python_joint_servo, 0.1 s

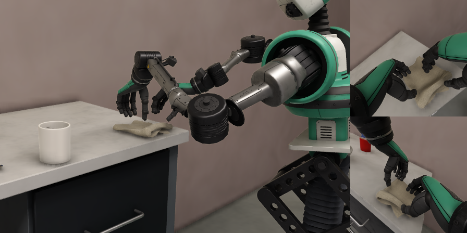R joints 97 12 -101 107 -153 72 -66, 492 158 63, 28 35 -89, 95 3 31, 42, tips 15 18 125, 21 76 125, 4 75 125, -13 76 121, -28 78 109. L joints 51 56 -33 106 69 -72 15, 542 223 66, -6 -13 -99, -93 37 0, 48, tips 15 -15 124, 21 -78 125, 4 -78 125, -12 -79 122, -28 -81 109. Torso joints 232. Camera -249 1411 420, 47 -85 -24, -87 -49 4
right.servo_j([1.701, 0.202, -1.759, 1.862, -2.675, 1.257, -1.156])
right.gripper.move(0.042)
right.move_thumb(0.015, 0.018, 0.125)
right.move_index(0.021, 0.076, 0.125)
right.move_middle(0.004, 0.075, 0.125)
right.move_ring(-0.013, 0.076, 0.121)
right.move_little(-0.028, 0.078, 0.109)
left.servo_j([0.883, 0.976, -0.579, 1.857, 1.196, -1.262, 0.263])
left.gripper.move(0.048)
left.move_thumb(0.015, -0.015, 0.124)
left.move_index(0.021, -0.078, 0.125)
left.move_middle(0.004, -0.078, 0.125)
left.move_ring(-0.012, -0.079, 0.122)
left.move_little(-0.028, -0.081, 0.109)
torso.move(0.232)

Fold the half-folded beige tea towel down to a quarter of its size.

right.servo_j([1.695, 0.199, -1.766, 1.860, -2.684, 1.255, -1.152])
right.move_thumb(0.015, 0.019, 0.125)
right.move_middle(0.004, 0.075, 0.126)
left.servo_j([0.873, 0.975, -0.583, 1.861, 1.187, -1.252, 0.268])
left.move_thumb(0.015, -0.016, 0.124)
left.move_index(0.020, -0.078, 0.125)
left.move_middle(0.004, -0.077, 0.125)
left.move_ring(-0.012, -0.078, 0.122)
left.move_little(-0.027, -0.080, 0.109)
